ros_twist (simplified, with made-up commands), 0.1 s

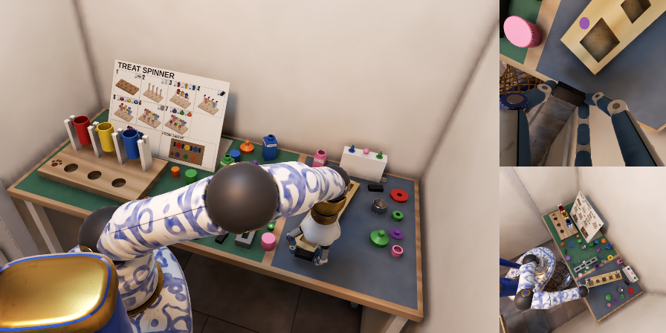R 115 -446 70, 0 -2 -100, -43 -90 2, 33, tips 0 -52 148, 9 6 148, -8 7 148. Base. Camera -406 -178 838, 74 -13 -66, -13 -99 5

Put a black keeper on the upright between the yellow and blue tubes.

twist: {linear: {x: 0.087, y: 0.177, z: 0.162}, angular: {x: -0.01, y: 0.08, z: 0.42}}
gripper: {position: 0.018}
thumb: {thumb_x: 0.000, thumb_y: 0.000, thumb_z: 0.000}
index: {index_x: 0.000, index_y: 0.000, index_z: 0.000}
middle: {middle_x: 0.000, middle_y: 0.000, middle_z: 0.000}
cmd_vel: {linear: {x: 0.000, y: 0.000}, angular: {z: 0.00}}
